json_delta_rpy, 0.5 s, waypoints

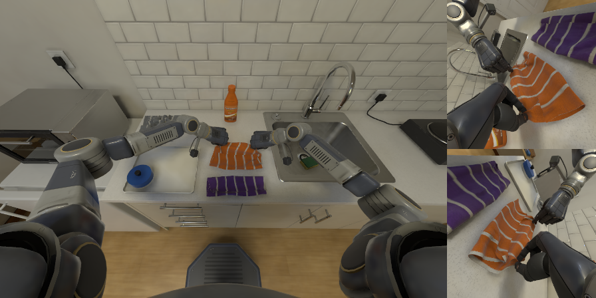R 570 -163 967, 43 -4 -90, 8 100 -1, 0, tips 15 39 124, 17 54 125, 7 45 63, -10 43 56, -22 42 50. L 591 15 970, 43 -2 -90, 8 100 1, 0, tips 14 -38 124, 16 -53 126, 7 -45 63, -10 -43 56, -22 -42 51. Base. Head 0 52. Camera 111 -1 1540, 62 0 -79, 0 -100 0

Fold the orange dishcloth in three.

{"right": {"position": {"x": -39.5, "y": 7.6, "z": 2.4}, "rotation": {"roll": -1.2, "pitch": -14.3, "yaw": 1.3}, "thumb": {"thumb_x": 1.1, "thumb_y": 6.6, "thumb_z": -2.1}, "index": {"index_x": 1.3, "index_y": -6.3, "index_z": -2.1}, "middle": {"middle_x": -0.1, "middle_y": -0.7, "middle_z": 0.7}, "ring": {"ring_x": -0.2, "ring_y": -0.5, "ring_z": 0.6}, "little": {"little_x": 0.3, "little_y": 0.0, "little_z": -0.1}}, "left": {"position": {"x": -39.7, "y": 9.3, "z": 1.9}, "rotation": {"roll": -1.4, "pitch": -14.4, "yaw": 1.1}, "thumb": {"thumb_x": 2.2, "thumb_y": -11.8, "thumb_z": -3.9}, "index": {"index_x": 2.2, "index_y": 15.5, "index_z": -6.1}, "middle": {"middle_x": 0.0, "middle_y": 0.5, "middle_z": 0.3}, "ring": {"ring_x": -0.4, "ring_y": 0.4, "ring_z": 0.0}, "little": {"little_x": 0.5, "little_y": 0.6, "little_z": 0.2}}, "base": {"forward": 0.1, "left": 0.2, "turn_left": 0.0}}
